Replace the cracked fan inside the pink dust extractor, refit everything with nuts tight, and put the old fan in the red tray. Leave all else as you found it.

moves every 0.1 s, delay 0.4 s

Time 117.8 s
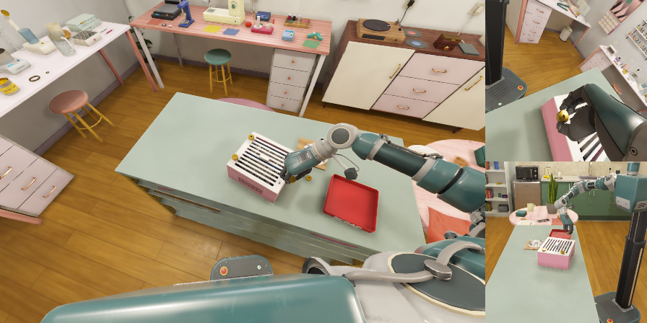C558 R548640322499600500402500483019t515526624i524561625m506559625r490543557l478542552e618570267 E495558

R518515497500505500500
R516520497500505500500
R514524497500505499500
R511528498500506499500
R508531498500506500500
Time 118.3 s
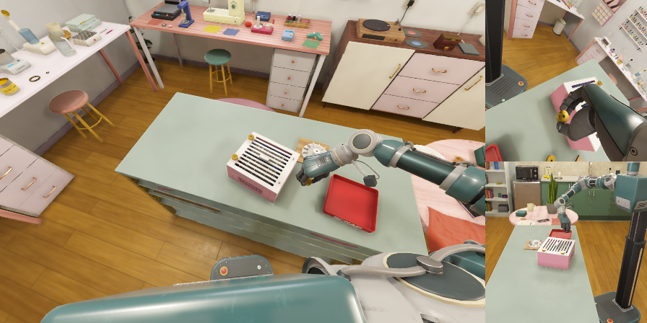C558 R561645321500600500400500493019t515526624i524561625m506559625r490542558l479541553e620565261 E495558

R506535498500505500500
R504537498500505500500t499506499i500498500r500500501
R502534499500505500500
R501529499501504499500
R500521498501502499500
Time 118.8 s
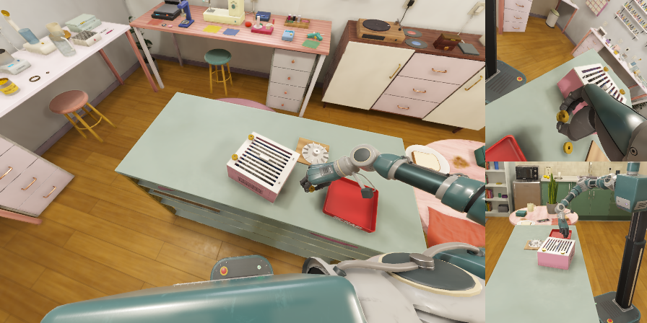C558 R567661320500600500400500503019t515526624i524561625m506559625r490542558l479541553e619569261 E495558

R499513498500501500500e497506504
R499507499
R499504500t500504499i499499499m500497499
Rt500501500i500499500m500499500
R499499499500499500500t500499500i500501500m500501500
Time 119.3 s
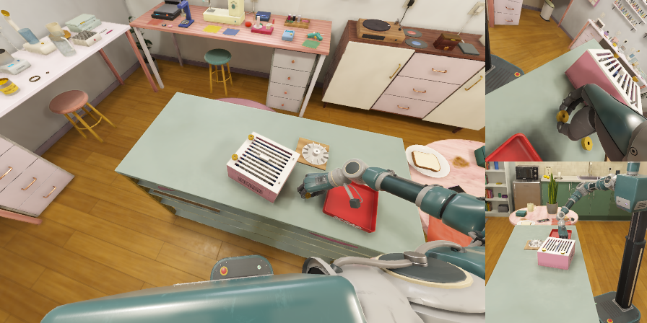C558 R568675320500600500400500509019t514526624i524561626m506560625r490542559l479541553e617576262 E495558

Rt500499500i500501500m500501500
Rt500498500i500502500m500502500
Rt500498500i500503500m500503500
Rt500495500i500507500m500507500r500500501l500500501
Rt500494500i500510500m500511500r500500502
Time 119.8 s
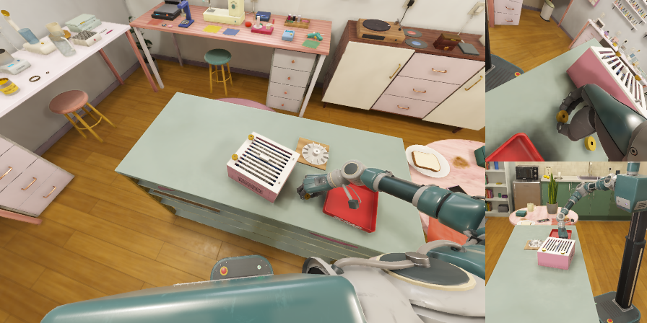C558 R568676320500600500400500508022t514525625i524563626m506561626r490542559l479541553e617577263 E495558

Rt501497500l500499502
Rt501500500i500504500r500500502
R499498499l500500502
R499494499r500500502l500500502
R499487499
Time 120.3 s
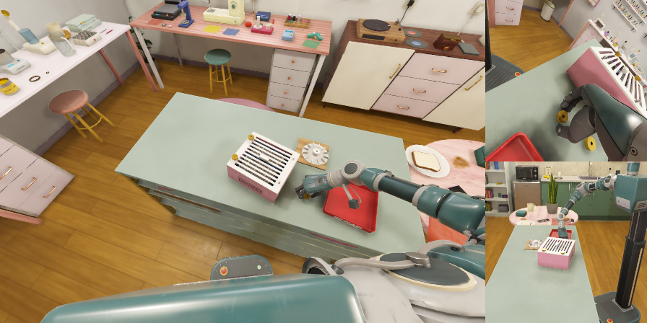C558 R568676320500600500400500508037t514519625i524572626m506570626r490542560l479540554e616577263 E495558

R498477499501502500500r499500502l500500502
R498469500500505500500r499500502
R497465502500509500500l500500502
R495465504500513500500r500499501
R493468505500518500500
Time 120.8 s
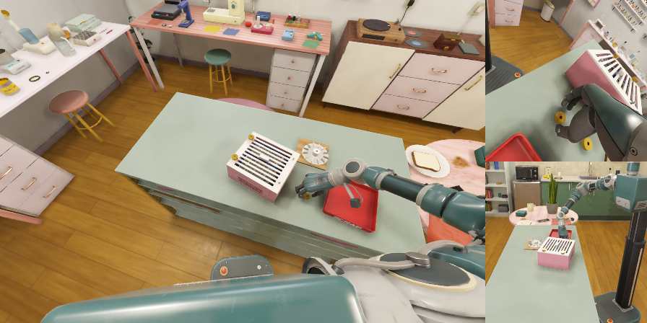C558 R568671320500600500400500509038t515520625i524574626m506573626r490542563l478540557e618574262 E495558

R492472506500522500500t500502500i499498500m500499500r501499502
R490474507500525500500r500499501l501499500
R489476509500526501500
R487479510500526501500
R486482510500524501500
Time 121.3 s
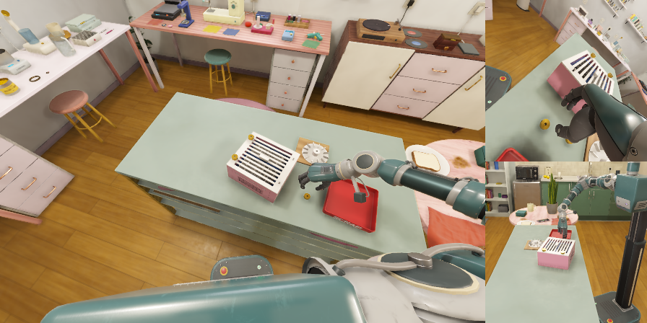C558 R566654323501600500407501536038t515521625i524573626m506573626r490541565l478540559e622561257 E495558

R485484511500524501500
R484485513499524500500
R483487514499525500500
R482488517500527500500
R479490519501528500500
